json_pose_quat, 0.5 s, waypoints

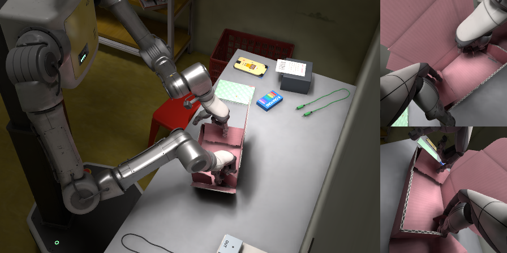R 601 -142 874, 26 -6 -96, 53 84 9, 0, tips 18 42 121, 20 56 122, 7 50 65, -11 46 60. L 522 16 924, -22 7 -97, -97 7 22, 65, tips 10 4 134, 16 -107 135, 7 -47 80, -11 -44 72. Base. Camera 620 -1074 2152, -10 66 -74, 98 19 3
{"right": {"position": [0.601, -0.142, 0.874], "rotation": [0.137, 0.282, 0.949, 0.007], "gripper": 0.000, "thumb": [0.018, 0.042, 0.121], "index": [0.020, 0.056, 0.122], "middle": [0.007, 0.050, 0.065], "ring": [-0.011, 0.046, 0.060]}, "left": {"position": [0.522, 0.016, 0.924], "rotation": [0.058, 0.676, -0.728, -0.099], "gripper": 0.065, "thumb": [0.010, 0.004, 0.134], "index": [0.016, -0.107, 0.135], "middle": [0.007, -0.047, 0.080], "ring": [-0.011, -0.044, 0.072]}, "base": [0.000, 0.000, 0.000]}

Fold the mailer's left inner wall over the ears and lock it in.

{"right": {"position": [0.599, -0.144, 0.849], "rotation": [0.128, 0.283, 0.951, 0.005], "thumb": [0.022, 0.069, 0.109], "index": [0.024, 0.035, 0.108], "middle": [0.007, 0.049, 0.067]}, "left": {"position": [0.525, 0.024, 0.924], "rotation": [0.042, 0.591, -0.798, -0.109], "gripper": 0.045, "thumb": [0.012, -0.010, 0.132], "index": [0.016, -0.091, 0.132]}}
